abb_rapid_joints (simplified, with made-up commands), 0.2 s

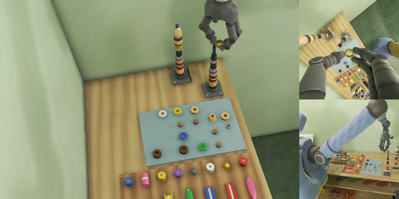R joints 5 131 -14 111 -67 35 -34, 505 -696 309, 0 0 -100, -82 57 0, 18, tips 0 -23 176, 15 19 177, -15 17 177. Torso joints 569. Base. Camera 696 201 1220, 5 -60 -80, -99 6 -11
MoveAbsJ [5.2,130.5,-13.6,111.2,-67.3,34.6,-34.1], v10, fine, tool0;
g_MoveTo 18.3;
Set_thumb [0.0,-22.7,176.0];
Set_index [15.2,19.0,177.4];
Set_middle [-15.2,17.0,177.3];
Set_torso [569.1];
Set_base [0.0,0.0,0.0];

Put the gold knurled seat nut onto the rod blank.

MoveAbsJ [3.9,131.4,-13.8,106.7,-68.2,36.7,-36.0], v200, fine, tool0;
g_MoveTo 3.6;
Set_thumb [0.0,-10.1,171.6];
Set_index [15.2,9.8,174.4];
Set_middle [-15.2,8.4,174.1];
